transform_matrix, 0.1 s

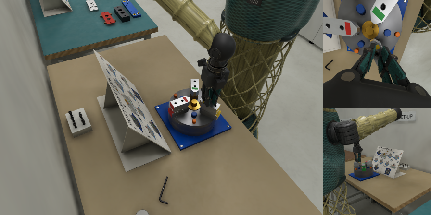R 588 41 169, 0 0 -100, -79 61 0, 18. Base. Camera 1197 246 832, -53 -37 -76, -58 81 1
matrix: -0.611 -0.792 0.002 0.588 -0.792 0.611 0.003 0.041 -0.004 0.000 -1.000 0.169; gripper: 0.018
base: 0.000 0.000 0.000

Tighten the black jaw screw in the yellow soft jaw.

matrix: -0.611 -0.792 0.004 0.588 -0.792 0.611 0.001 0.041 -0.003 -0.002 -1.000 0.169
